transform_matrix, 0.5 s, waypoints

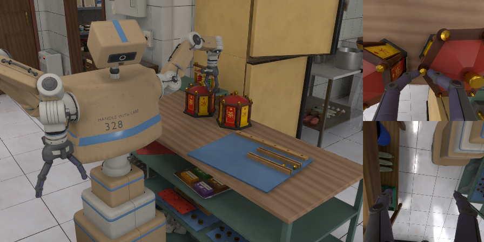R 289 -372 190, 0 0 -100, 0 100 0, 126, tips 0 -74 146, 0 74 147. L -118 744 163, 0 0 -100, -100 3 0, 14, tips 0 16 146, 0 -15 146. Base. Camera 1220 -751 790, -67 63 -38, 68 73 1
right matrix: -1.000 0.000 -0.002 0.289 0.000 1.000 -0.001 -0.372 0.002 -0.001 -1.000 0.190; gripper: 0.126; thumb: 0.000 -0.074 0.146; index: 0.000 0.074 0.147
left matrix: -0.029 -1.000 0.000 -0.118 -1.000 0.029 -0.001 0.744 0.001 0.000 -1.000 0.163; gripper: 0.014; thumb: 0.000 0.016 0.146; index: 0.000 -0.015 0.146
base: 0.000 0.000 0.000

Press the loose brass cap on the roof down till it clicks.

right matrix: -1.000 0.000 -0.002 0.290 0.000 1.000 -0.001 -0.372 0.002 -0.001 -1.000 0.189
left matrix: -0.029 -1.000 0.000 -0.118 -1.000 0.029 0.000 0.743 0.000 0.000 -1.000 0.170; gripper: 0.009; thumb: 0.000 0.013 0.145; index: 0.000 -0.013 0.145
